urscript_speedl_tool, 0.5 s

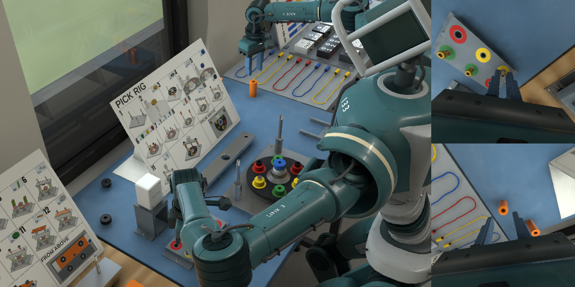R 123 871 1475, 0 100 1, -75 0 -66, 40. L -70 937 761, 0 100 0, -7 0 -100, 14. Base. Camera 1780, -1 63 78, 100 1 0

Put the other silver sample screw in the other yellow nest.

speedl(in_tool([0.000, 0.000, 0.000, 0.00, 0.00, 0.00]), a=5) # right
rq_move(161) # right
speedl(in_tool([0.002, -0.002, -0.039, 0.00, 0.00, 0.00]), a=5) # left
rq_move(255) # left
set_base([0.000, 0.000, 0.000])
